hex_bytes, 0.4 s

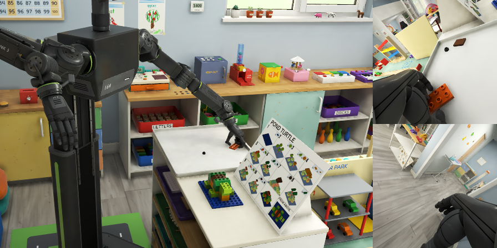R -301 489 993, -1 100 0, 63 0 -78, 81, tips 13 -10 103, 18 89 104, 3 90 105, -11 90 102, -24 88 86. L 286 906 1820, -7 99 -14, -84 1 54, 27, tips 13 -12 90, 13 -66 91, 5 -37 62, -8 -34 55, -18 -33 50. Base. Camera 910, 2 40 92, 100 -5 0

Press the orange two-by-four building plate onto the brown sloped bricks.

7FA7FE8018008008000008008008008008008008008008008008008008008008008048037FC800800800BF480D7BF7FC80E83C7FD800800800800800800800800800800800800
